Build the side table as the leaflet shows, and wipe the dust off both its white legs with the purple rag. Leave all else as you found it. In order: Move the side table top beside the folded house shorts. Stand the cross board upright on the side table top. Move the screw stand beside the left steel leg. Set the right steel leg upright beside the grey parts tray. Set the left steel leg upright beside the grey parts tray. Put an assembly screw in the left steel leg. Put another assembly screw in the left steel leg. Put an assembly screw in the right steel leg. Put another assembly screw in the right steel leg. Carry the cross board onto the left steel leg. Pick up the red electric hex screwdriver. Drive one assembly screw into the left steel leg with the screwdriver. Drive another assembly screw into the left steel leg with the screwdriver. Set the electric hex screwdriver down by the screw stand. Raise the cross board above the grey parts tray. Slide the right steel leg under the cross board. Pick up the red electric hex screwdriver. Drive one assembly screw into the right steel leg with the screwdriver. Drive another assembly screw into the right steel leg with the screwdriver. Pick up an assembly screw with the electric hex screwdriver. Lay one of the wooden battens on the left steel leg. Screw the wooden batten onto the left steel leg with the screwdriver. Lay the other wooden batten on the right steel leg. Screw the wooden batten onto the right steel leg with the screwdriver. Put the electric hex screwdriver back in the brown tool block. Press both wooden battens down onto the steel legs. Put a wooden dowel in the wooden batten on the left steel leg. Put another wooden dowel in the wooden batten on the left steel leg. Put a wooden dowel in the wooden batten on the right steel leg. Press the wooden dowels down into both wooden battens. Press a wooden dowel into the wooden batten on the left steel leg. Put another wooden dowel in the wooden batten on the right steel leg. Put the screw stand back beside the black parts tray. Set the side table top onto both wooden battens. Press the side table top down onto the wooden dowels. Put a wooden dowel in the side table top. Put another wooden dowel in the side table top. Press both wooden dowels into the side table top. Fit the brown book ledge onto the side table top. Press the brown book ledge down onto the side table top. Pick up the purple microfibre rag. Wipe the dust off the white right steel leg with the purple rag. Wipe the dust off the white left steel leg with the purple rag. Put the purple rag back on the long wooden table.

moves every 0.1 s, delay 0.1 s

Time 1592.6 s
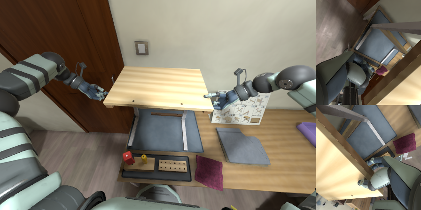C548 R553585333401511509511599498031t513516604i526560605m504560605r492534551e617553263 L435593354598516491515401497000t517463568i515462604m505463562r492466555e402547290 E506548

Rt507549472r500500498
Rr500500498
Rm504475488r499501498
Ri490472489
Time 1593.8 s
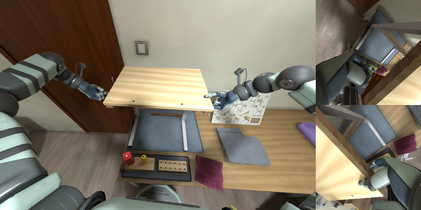C548 R553585333401511509511599499031t512517604i517561605m505561605r491536547e617553262 L435593354598516491516401497000t517463568i515462604m505463562r492466555e402547290 E506548

hold
hold
hold
hold
hold
hold
hold
hold
hold
hold
hold
hold
hold
hold
hold
hold
hold
Rt507548473
hold
hold
hold
hold
hold
hold
hold
Rt506548473
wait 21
Rt503533488i499482495m499483494
Rt500506499i500497499m500497499
Rt500499500i500501500m500501500
hold
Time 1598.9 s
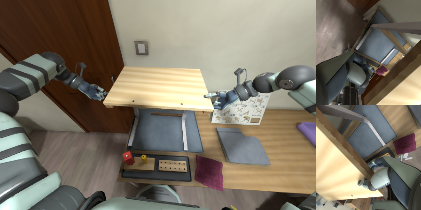C548 R553585333401511509511599499035t513515604i519562605m505562605r491536547e617553263 L435593354598516491516401497000t517463568i515462604m505463562r492466555e402547290 E506548

Ri500501500
Rt500500499m500501500
Rt500497500i500504500m500503500
Rt500493500i500508500m500508500r500499503
Rt500492500i500510500m500510500r500499504
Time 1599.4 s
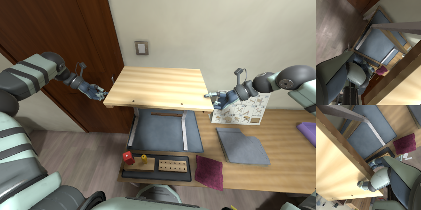C548 R553585333401511509511599499040t513513604i519565606m505565606r491536547e617553263 L435593354598516491515401497000t517463568i515462604m505463562r492466555e402547290 E506548

Rt500492500i501510500m500510500r500499504
Rt500496500i501505500m500505500r500499505
Ri501501500m500501500r500499504
Ri500498500m500499500r500499504
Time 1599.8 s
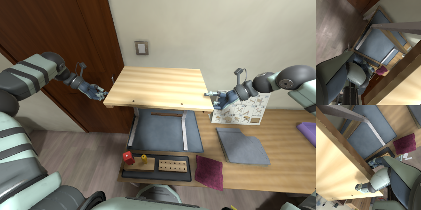C548 R553585333401511509511599499058t513504604i520575606m505575606r491534553e617553263 L435593354598516491515401497000t517463568i515462604m505463562r492466555e402547290 E506548

Rr500500502
hold
hold
R504499498
R515498497
